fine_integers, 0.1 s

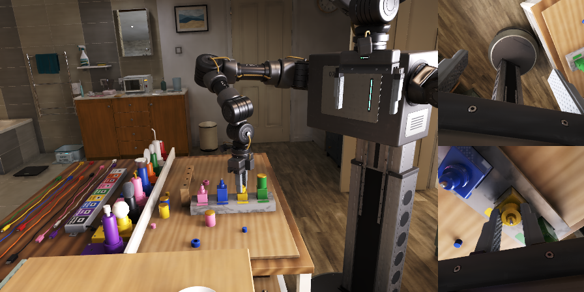R 427 -202 89, 0 0 -100, -90 -44 0, 26. L 380 220 433, 0 0 -100, 23 -97 0, 110. Base. Camera 1038 647 580, -50 -81 -30, -84 54 -5
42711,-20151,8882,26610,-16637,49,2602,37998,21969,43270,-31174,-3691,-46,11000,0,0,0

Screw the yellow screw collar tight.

42729,-20150,8868,21090,-23229,32,1601,37980,21994,43261,-31177,-3691,-48,11000,10,0,-4
